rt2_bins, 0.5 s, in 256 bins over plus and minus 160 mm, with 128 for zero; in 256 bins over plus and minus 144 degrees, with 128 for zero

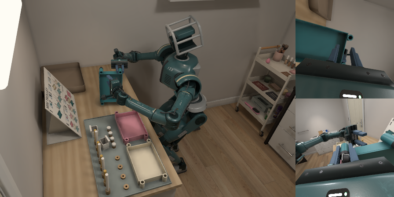R 452 39 263, 6 100 1, 100 -6 0, 24. L 531 108 248, 29 -96 1, -1 1 100, 34. Base. Camera 592 1320 1049, -20 -76 -61, -98 21 7

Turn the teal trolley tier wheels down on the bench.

0 128 128 128 128 128 128 255 124 103 132 132 126 128 189 128 128 128
